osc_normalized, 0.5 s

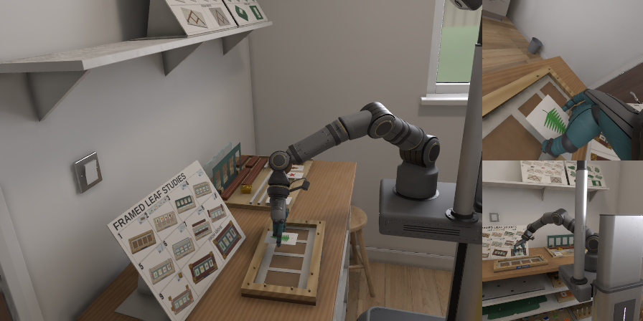R 447 411 78, 0 0 -100, -5 100 0, 39, tips 13 4 104, 13 73 105, 5 37 60. Base. Camera 199 1364 702, 32 -88 -36, -95 -32 -7

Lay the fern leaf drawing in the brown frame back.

[-0.125, 0.520, -0.144, -0.001, -0.004, 0.015, 0.40, 0.000, 0.000, 0.000, 0.000, 0.000, 0.000, 0.000, 0.000, 0.000, 0.000, 0.000, 0.000]
